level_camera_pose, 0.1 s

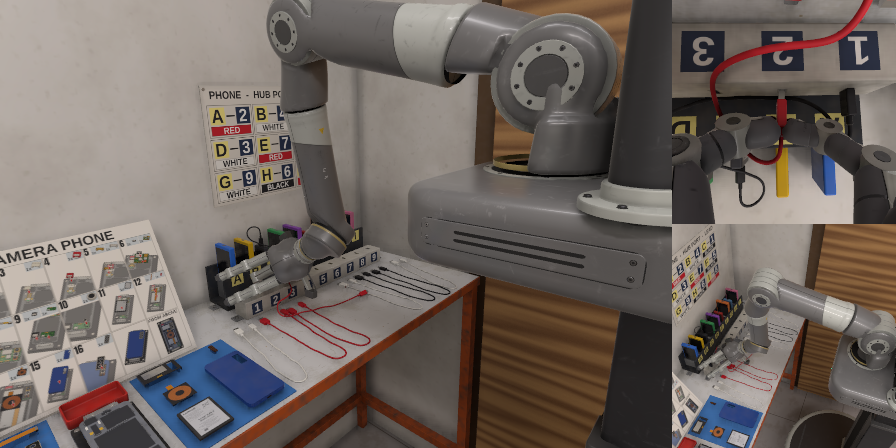R -196 411 981, -62 56 55, -69 -7 -72, 1, tips 0 -15 158, 30 126 155, 0 9 160, -30 126 156. Base. Camera 1267, -1 27 96, 100 4 0
R451603495438556555431493428001t500500500i500500500m500500500r500500500 B500500500

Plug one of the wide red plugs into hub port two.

R451604496439557556429493430000t500514492m500479486r500501500
